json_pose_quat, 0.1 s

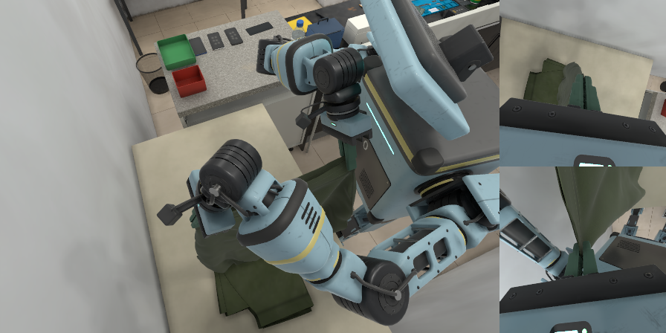R 238 108 523, -17 55 -82, 16 -80 -57, 4. L 593 178 528, 43 -1 -90, 19 -98 10, 2. Base. Camera 498 356 1041, -6 -48 -88, -98 18 -3
{"right": {"position": [0.238, 0.108, 0.523], "rotation": [0.297, -0.948, -0.102, 0.056], "gripper": 0.004}, "left": {"position": [0.593, 0.178, 0.528], "rotation": [0.027, 0.970, 0.103, 0.220], "gripper": 0.002}, "base": [0.000, 0.000, 0.000]}

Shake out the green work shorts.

{"right": {"position": [0.237, 0.106, 0.523], "rotation": [0.298, -0.947, -0.102, 0.057], "gripper": 0.006}, "left": {"position": [0.592, 0.177, 0.529], "rotation": [0.026, 0.969, 0.103, 0.222], "gripper": 0.004}, "base": [0.015, 0.019, -0.009]}
